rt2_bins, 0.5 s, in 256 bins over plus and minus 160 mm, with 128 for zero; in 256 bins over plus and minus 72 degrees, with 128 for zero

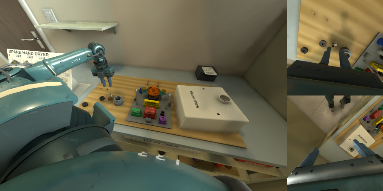R 391 -141 434, 0 0 -100, 0 100 0, 110. L 303 553 121, 0 0 -100, 64 -77 0, 28. Base. Head 42 43. Camera 91 56 484, 54 49 -68, 67 -74 0

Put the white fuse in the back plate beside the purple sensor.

0 128 128 128 128 128 128 0 127 129 99 128 127 129 190 128 128 128 128 128
